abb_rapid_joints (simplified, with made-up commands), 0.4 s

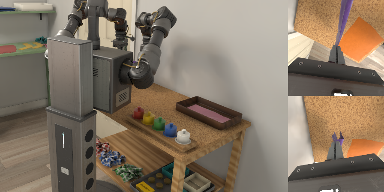R joints 129 -3 -121 78 -67 45 -101, 551 -33 198, 0 -1 -100, -100 1 0, 2. L joints 130 16 -121 89 -72 38 68, 553 174 199, 0 1 -100, -100 1 0, 2. Torso joints 594. Base. Camera -1073 -882 687, 82 43 -36, 49 -87 6
T_ROB_R: MoveAbsJ [129.1,-3.0,-120.7,77.8,-67.1,44.7,-100.6], v10, fine, tool0;
T_ROB_R: g_MoveTo 2.2;
T_ROB_L: MoveAbsJ [129.9,15.6,-121.4,89.3,-72.3,38.4,68.2], v10, fine, tool0;
T_ROB_L: g_MoveTo 1.8;
Set_torso [594.1];
Set_base [0.0,0.0,0.0];

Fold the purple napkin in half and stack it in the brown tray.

T_ROB_R: MoveAbsJ [130.9,0.1,-119.5,83.3,-66.5,44.1,-103.3], v60, fine, tool0;
T_ROB_R: g_MoveTo 5.1;
T_ROB_L: MoveAbsJ [132.7,17.1,-119.2,97.8,-70.3,38.7,81.5], v100, fine, tool0;
T_ROB_L: g_MoveTo 0.4;
